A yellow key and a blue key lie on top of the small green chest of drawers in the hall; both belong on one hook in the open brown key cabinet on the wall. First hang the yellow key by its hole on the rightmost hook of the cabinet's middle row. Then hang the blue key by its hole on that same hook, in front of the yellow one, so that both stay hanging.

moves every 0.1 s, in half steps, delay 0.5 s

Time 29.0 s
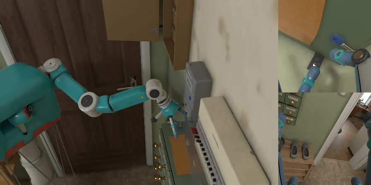C540 R344723350597517485480534408126t500427623i572500623m500572623r428500623e231737390 L532719454555583489420556523025t500519623i596500608m500481623r404500608e434694463

L511520506
L512524508497502500500
L507520505497502500500
L501514501
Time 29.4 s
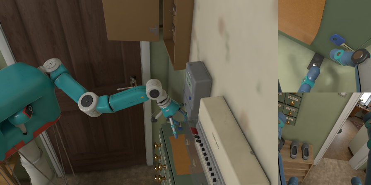C540 R344723350597517485480534408126t500427623i572500623m500572623r428500623e231737390 L532719454555583488420556523025t500519623i596500608m500481623r404500608e434694463

L499510501
L497506500
hold
L500502500t500501501
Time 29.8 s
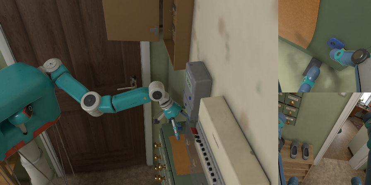C540 R344723350597517485480534408126t500427623i572500623m500572623r428500623e231737390 L535724455554583486420556522025t500519623i596500608m500481623r404500608e436696465

Lt500502501
hold
Lt500503502
Lt500504502
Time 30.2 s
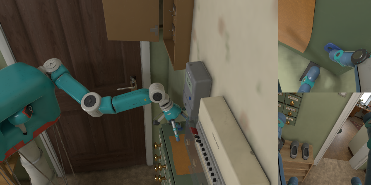C540 R344723350597517485480534408126t500427623i572500623m500572623r428500623e231737390 L535726455554583485420556522023t500518622i596500608m500481623r404500608e436697465

hold
Lt500505502
Lt500506502
L497500500500506500500
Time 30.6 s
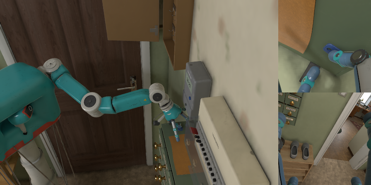C540 R344723350597517485480534408126t500427623i572500623m500572623r428500623e231737390 L535726455554583485420556522022t500517622i596500608m500481623r404500608e436697465

L492500500500514500500t500507502
L485500498500524500500
L476500498500536500500t500507503
L473500498500544500500
L476502498500550500500
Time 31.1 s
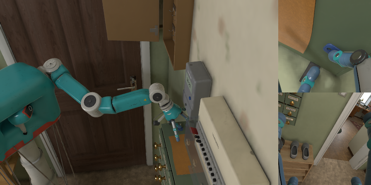C540 R344723350597517485480534408126t500427623i572500623m500572623r428500623e231737390 L535726455554583485420556522022t500517622i596500608m500481623r404500608e436697465

L476502498501554501500
L476502498501554501500t500507502e518506519
L477502499500554500500e520504522
L477502499500554500500e523486519
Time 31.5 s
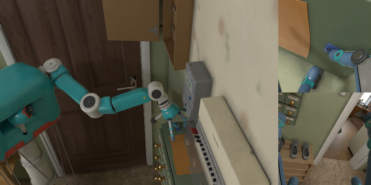C540 R344723350597517485480534408126t500427623i572500623m500572623r428500623e231737390 L532726454551583476426556536024t500518622i596500608m500481623r404500608e434698464

L480502499500556503500t500507503e525472524
L480502499501556501500t500508503e525466524
L480502499500554500500e526464525
L482502498500554500500
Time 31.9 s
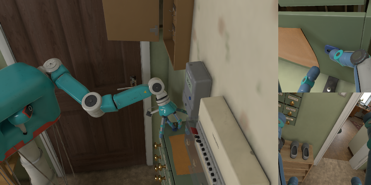C540 R344723350597517485480534408126t500427623i572500623m500572623r428500623e231737390 L526726453538583459445556562024t500518623i596500608m500481623r404500608e436698466

L485496498501544501500
L490490501501530501500
L494482500507514502500
L497476500520498501500
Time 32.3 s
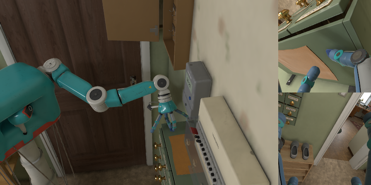C540 R344723350597517485480534408126t500427623i572500623m500572623r428500623e231737390 L522726452518583447474556579024t500518623i596500608m500481623r404500608e441693471

L496478501534488501500t500498499
L496486501544482500500t500494498
L497492503548478499500t500494498
L497500506548478499500
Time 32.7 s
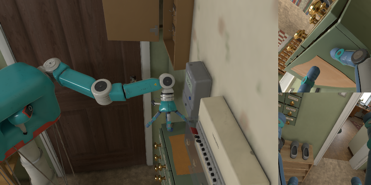C540 R344723350597517485480534408126t500427623i572500623m500572623r428500623e231737390 L518725452500583444500556583028t500522624i596500608m500481623r404500608e446688477

L495504507543482499500
L497504506533486497500
L498502504521490497500
L498500504
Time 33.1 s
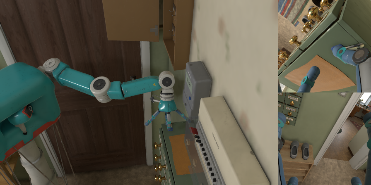C540 R344723350597517485480534408126t500427623i572500623m500572623r428500623e231737390 L518721452502594466494535594029t500523625i596500608m500481623r404500608e446684476

hold
hold
hold
L501496501500490497500t500497499m500504499
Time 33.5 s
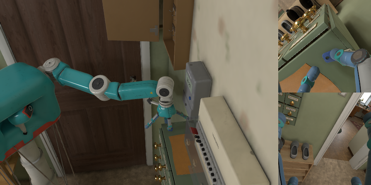C540 R344723350597517485480534408126t500427623i572500623m500572623r428500623e231737390 L517723454506600497481504598025t500520623i596500608m500481623r404500608e446682476

L506496503502480493500t500491496i498500502m500512495r503500503
L508496506503468492500t500496498i499500500m500505498r500500501
L512498508503456489500t500491496i498500502m500512494r504500503
L512498508503454486500t500501501i501500499m500499501r500500499
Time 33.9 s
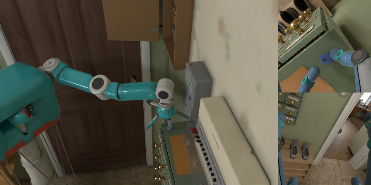C540 R344723350597517485480534408126t500427623i572500623m500572623r428500623e231737390 L517723455507600502479500598025t500520623i596500608m500481623r404500608e446682477

L511502506505460487500t500496499i499500500m500506498r501500501
L508510503503472492500t500506503i503500497m500492504r497500497
L504518504500486494500
L501520504500494497500i503500497r497500497
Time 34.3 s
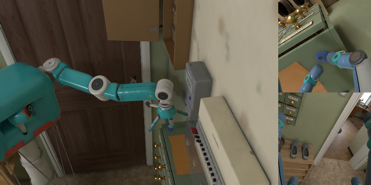C540 R344723350597517485480534408126t500427623i572500623m500572623r428500623e231737390 L519723455511599505460500592012t500514621i595500610m500488620r404500609e445682476

L497516500i503500497
L497510500i503500497m500498501
L499506501
Li503500497
